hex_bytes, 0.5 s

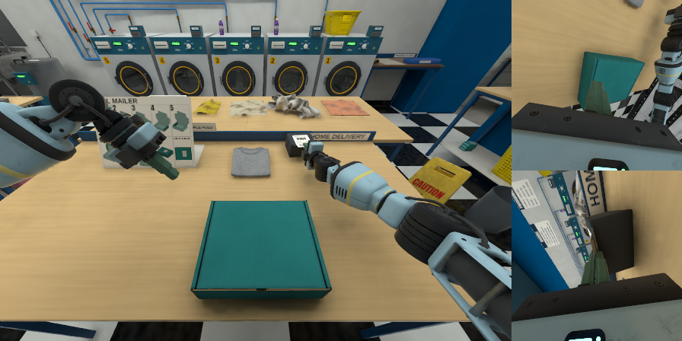R 226 432 646, -8 19 98, 1 98 -19, 0. L -210 295 315, 53 85 -1, 85 -53 0, 0. Base. Head 0 42. Camera 512, 0 67 74, 100 0 0

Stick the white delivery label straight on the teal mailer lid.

8007707E1800800800FF7800800800800800800FFF800800800800800
